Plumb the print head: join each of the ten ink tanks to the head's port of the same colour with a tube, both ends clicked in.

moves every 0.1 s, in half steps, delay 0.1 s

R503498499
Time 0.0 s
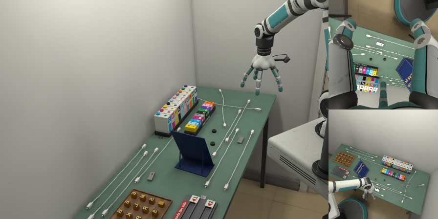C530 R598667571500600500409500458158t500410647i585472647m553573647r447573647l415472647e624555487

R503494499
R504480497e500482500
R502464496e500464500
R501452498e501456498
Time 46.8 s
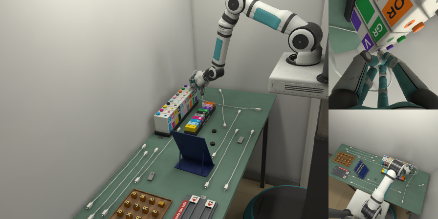C530 R525713695451554568466416542003t500495640i512498652m508509645r492509646l489498652e582583630

R505520497500500500500t500509494i457512468m482477478r519476477l544512468
R507526496503500501500i457512467l544512467
R507530496503500501500i456512467m481477477l545512467
R507532496500500500500t500503498m481476477r519475476
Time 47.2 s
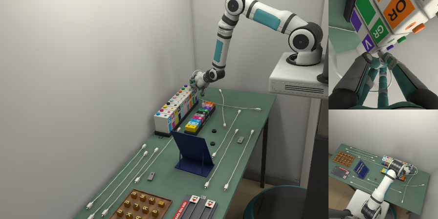C530 R526714694450551570468414539000t500501636i511499652m508509645r492509646l489499652e582585631

R507530496499500498500
R508530494t500504498i455511467m481475477r520474476l545511467
R509528496496500497500i455511467m481474476
Ri454511466r520473475l546510466
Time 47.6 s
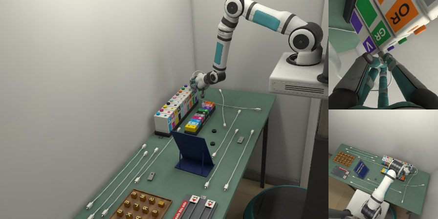C530 R526715694449548571470412537002t500502637i511500652m508510646r492510646l489500652e581588631

R507528496t500504497m480473475r520472475
hold
R499500503500500500500t500504497
Rr521472474
R501504502t500506496l546512465
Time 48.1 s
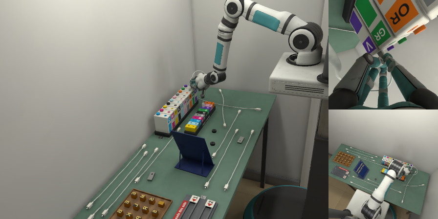C530 R526715694448547571470412537002t500502637i511500652m507510646r493510647l489500652e581588631

Ri454513465
Rm480474475
R503504501497500499500m480474476r520474475
R502504504489500492500t500501499i463510475m484480482r516480482l537510475
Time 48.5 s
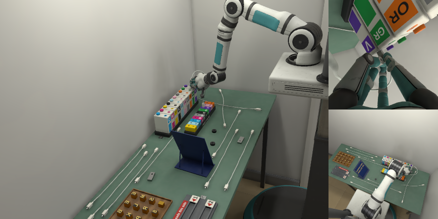C530 R526714694448547572471412536000t500501638i511499652m507509646r493508646l489498652e581588631

R498502505481500485500t500491504i486503489m494494493r506494493l515503489
R498502505485500488500t500482508i504497495m503505500r498505500l496497495
R499504507t500482508i510495496m504508501r496508501l490495496
R500502504i508496494m504509502r496509502l492496493
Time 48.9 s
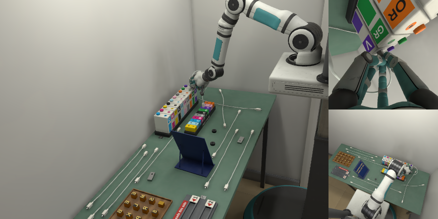C530 R525714695452556567465417544004t500493642i513497651m508508645r492508645l488497651e582583631

Ri507496496m504508503r496509502l494497497
R508492494i501499499l499500499
R519482479t500497500i501500501m501502500r499502500l499500501
R527468464t500496500i501500502m501501499l498500501
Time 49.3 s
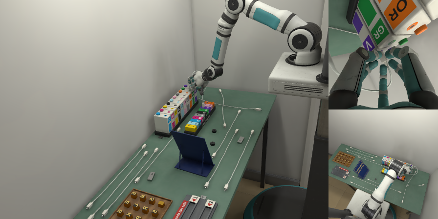C530 R525714695452557567464418545025t500482647i520493645m512517647r488518647l481493645e583583631

R533460454t500497500
R524472468
R511490490
hold
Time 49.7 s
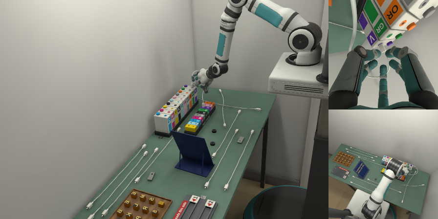C530 R531708687452557567464418544028t500478646i521493647m513518646r487518647l479493646e585575627

hold
hold
hold
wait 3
R516478496497498499500
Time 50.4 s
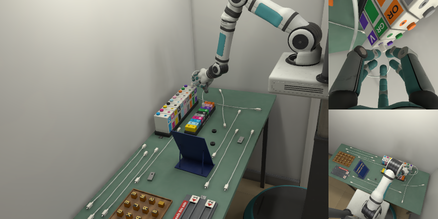C530 R531708687452557567464418545028t500478646i521493647m513518646r487518647l479493646e585574627

R532454493494498496500
R552444487488496490500
R563444484481494485500
R571456485479494481500
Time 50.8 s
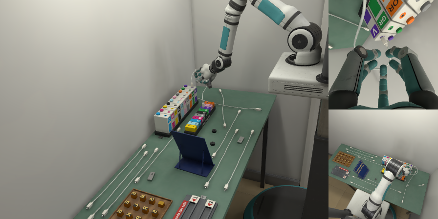C530 R537700686453562563460422548028t500478646i521493647m513518646r487518647l479493646e592565625

R572470484478492479500
R570482483478492478500
R568488484477494476500
R564492486478496478500
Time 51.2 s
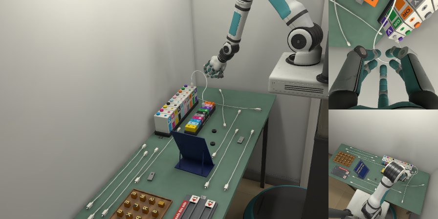C530 R551693682459576551448435556028t500478646i521493647m513518646r487518647l479493646e606551620

R564494486476500479500
R566496485473504478500
R566500485471504479500
R563504488471504479500
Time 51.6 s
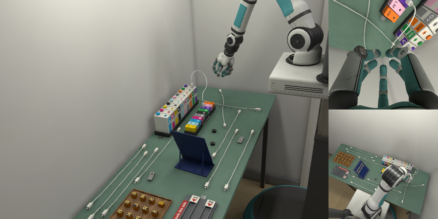C530 R567692677475591533437459566028t500478646i521493647m513518646r487518647l479493646e614546618

R561508487473502478500
R555512488475498477500
R548518489477492476500
R545522491478490475500
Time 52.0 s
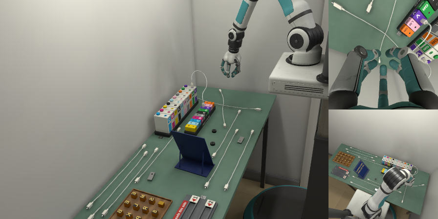C530 R579694674489598516434481572028t500478646i521493647m513518646r487518647l479493646e617546621

R540526491478490475500
R536530491478490475500
R532534493478490475500
R528538493479490477500
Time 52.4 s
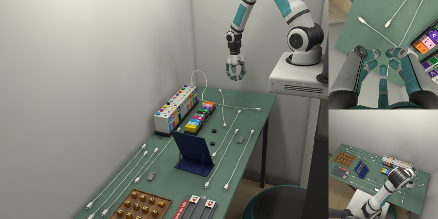C530 R590700672509599496427509568028t500478646i521493647m513518646r487518647l479493646e614552628

R523540493479488477500
R521542494478488475500
R520544495480488474500
R520546495481486476500
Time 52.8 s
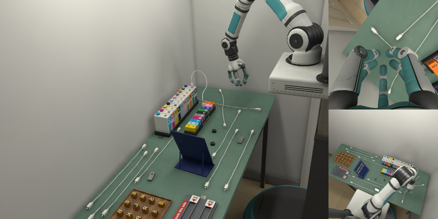C530 R596708670526595483425531559028t500478646i521493647m513518646r487518647l479493646e607563637

R520548495481486476500
R521550492481488476500
R521552492484488477500
R522556491489492483500
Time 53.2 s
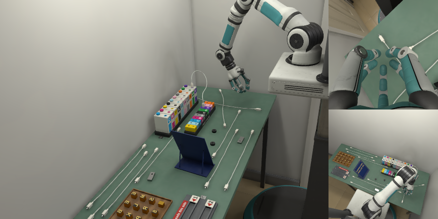C530 R601720669548583472429556543028t500478646i521493647m513518646r487518647l479493646e600579644

R520552490493496490500
R513530494
R505508497
hold
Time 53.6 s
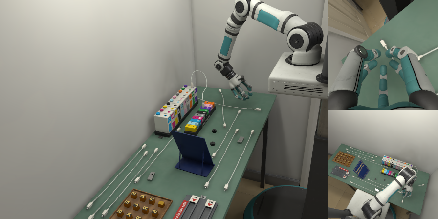C530 R605730667556576469433565536028t500478646i521493647m513518646r487518647l479493646e596592648

hold
hold
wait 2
R499500498
hold
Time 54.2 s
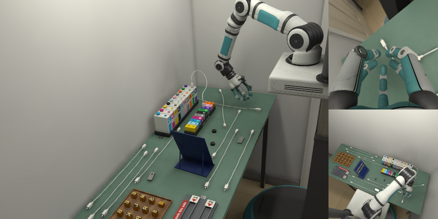C530 R605730667556577469433564537028t500478646i521493647m513518646r487518647l479493646e597592648

hold
hold
R520516490
R537532479
R541538475502498499500
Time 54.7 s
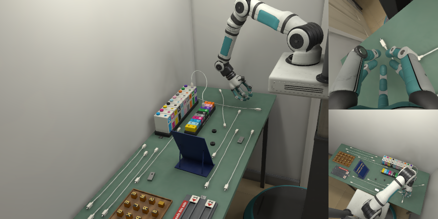C530 R606732666556577469433564537028t500478646i521493647m513518646r487518647l479493646e597592648

R539538476
R539538476
R537538479501500502500
R524542486
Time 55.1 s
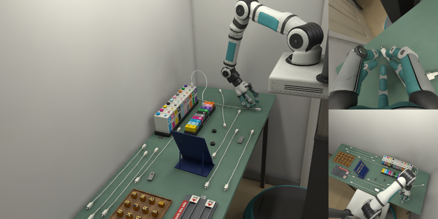C530 R615741661557577470433564536028t500478646i521493647m513518646r487518647l479493646e598597651

R513542494
R505534497
R504530496m500505503
R508528494m502509505r497510505
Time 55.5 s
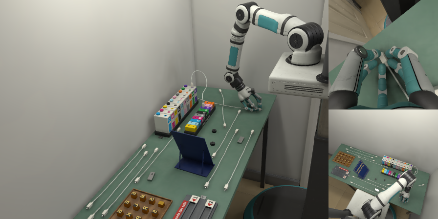C530 R617748660556577470432563537018t500478646i521493647m513509642r489509643l479493646e599603653

R510524493t500502500i498501500m501512506r499511506l501500500
R512522492t500505500i495502500m498510506r501509506l504501500
Rm498509506r502508506
Rt500500499i494502499m497509505r503508505l505502500
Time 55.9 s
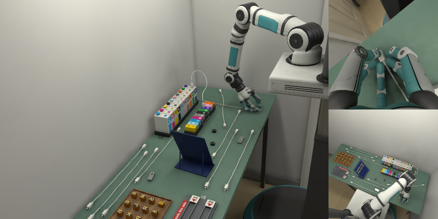C530 R617749660555579471431562538014t500479647i520493647m512503641r489504641l480493647e599603653

Rt500500499i493503499m500513505r500512505l505502500
Rt500500499i493504499l506503500
Ri493505498l506503499
Ri492505498l507504498
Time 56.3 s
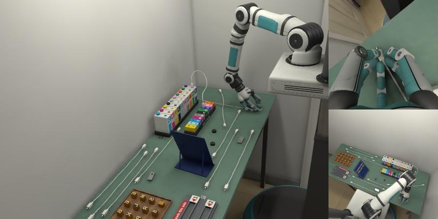C530 R617749660555578471431563537012t500478647i517492649m510503641r490503641l483493648e598603653

Ri491505498l508504498
Ri491506498
Ri492506498l508505498
Ri496505497l509506498
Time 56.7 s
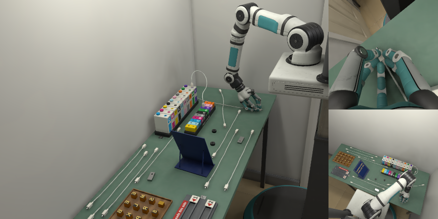C530 R617749660555578471431563537013t500478647i513492650m511503641r491503641l485492649e599603653

Rl510506499
Rt500504498i489508494m498508503r502507503l509506494
Rt500509495i481510489m493502499r506501499l515509488
Rt500514493i474512483m489496495r510496495l521512482
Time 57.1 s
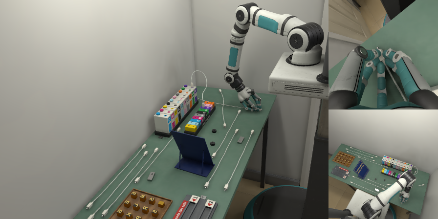C530 R617749660555578471432563537012t500479646i514492650m511504641r491504642l489492651e598603653

R512518492i474513482r510495494l522512483
R512508492m490496495
R512492492t500509495i476512484m491497495r510496495l521511485
R511468495t500508496i475511484m491495495l522511485
